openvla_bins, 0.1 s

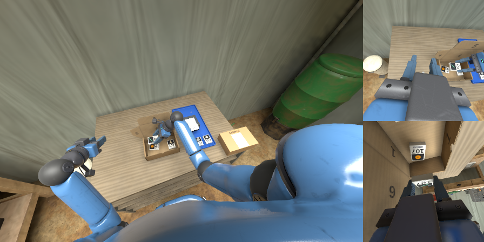R -168 114 793, -64 59 50, 24 76 -60, 49. L -395 89 577, -10 -28 95, 99 -10 8, 36. Base. Head -17 52. Camera 1631, 0 -62 -79

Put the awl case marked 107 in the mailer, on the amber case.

127 129 128 128 127 128 124 128 128 128 128 128 128 98 128 128 128 128 128
